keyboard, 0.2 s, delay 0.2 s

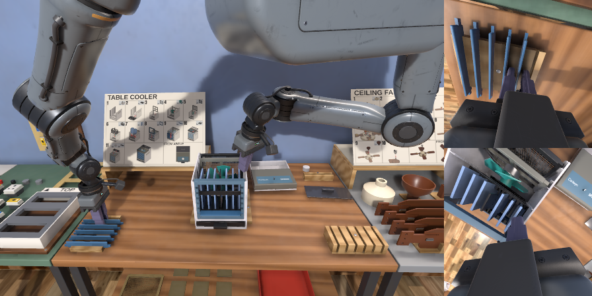R 56 403 681, -18 97 19, 73 0 68, 0. L -425 581 650, 0 100 -1, 4 1 100, 15. Base. Camera 608, -1 44 90, 100 3 0

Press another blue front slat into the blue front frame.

L> s1 x15
